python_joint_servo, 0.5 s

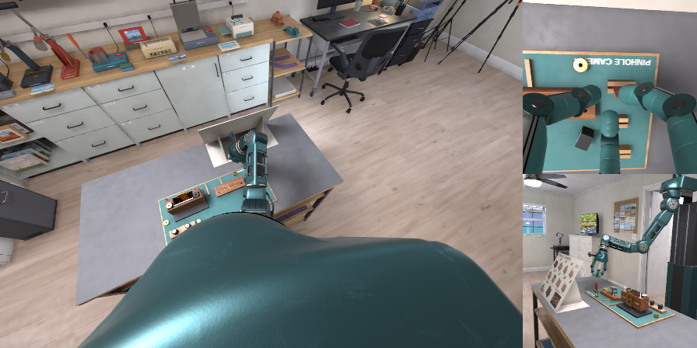R joints 21 26 80 42 -90 95, 575 -102 145, 23 -4 -97, -40 -92 -5, 20, tips 0 -18 152, 16 9 153, -16 9 153. Torso joints 841. Base. Camera 92 -23 858, 46 -18 -87, -35 -94 0
arm.servo_j([0.362, 0.458, 1.402, 0.738, -1.577, 1.653])
arm.gripper.move(0.020)
arm.move_thumb(0.000, -0.018, 0.152)
arm.move_index(0.016, 0.009, 0.153)
arm.move_middle(-0.016, 0.009, 0.153)
torso.move(0.841)
base.move(0.000, 0.000, 0.000)

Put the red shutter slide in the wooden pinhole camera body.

arm.servo_j([0.402, 0.649, 0.975, 0.694, -1.577, 1.641])
arm.move_index(0.016, 0.010, 0.152)
arm.move_middle(-0.016, 0.009, 0.152)
